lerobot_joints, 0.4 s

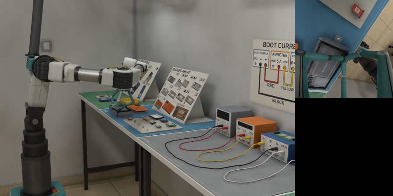R joints 91 40 -83 99 -82 101 61, 464 -107 21, -26 1 -97, -97 3 26, 6, tips 0 -9 166, 9 5 167, -9 4 167. Torso joints 242. Base. Camera -233 -2102 518, 40 90 -19, 91 -41 0
{"j1.pos": 91.1, "j2.pos": 40.0, "j3.pos": -83.1, "j4.pos": 98.6, "j5.pos": -82.0, "j6.pos": 100.6, "j7.pos": 61.3, "grip.pos": 3, "thumb_x.pos": 0.0, "thumb_y.pos": -8.6, "thumb_z.pos": 166.3, "index_x.pos": 8.6, "index_y.pos": 4.8, "index_z.pos": 167.2, "middle_x.pos": -8.6, "middle_y.pos": 4.4, "middle_z.pos": 166.9, "t1.pos": 242.1, "forward.pos": 0.0, "left.pos": 0.0, "turn_left.pos": 0.0}

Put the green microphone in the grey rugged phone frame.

{"j1.pos": 90.8, "j2.pos": 39.8, "j3.pos": -83.4, "j4.pos": 98.6, "j5.pos": -82.4, "j6.pos": 100.3, "j7.pos": 62.5, "grip.pos": 0, "thumb_x.pos": 0.0, "thumb_y.pos": -6.4, "thumb_z.pos": 165.1, "index_x.pos": 3.9, "index_y.pos": 2.4, "index_z.pos": 164.8, "middle_x.pos": -4.6, "middle_y.pos": 3.2, "middle_z.pos": 164.9, "t1.pos": 242.1, "forward.pos": 0.0, "left.pos": -0.2, "turn_left.pos": 0.0}
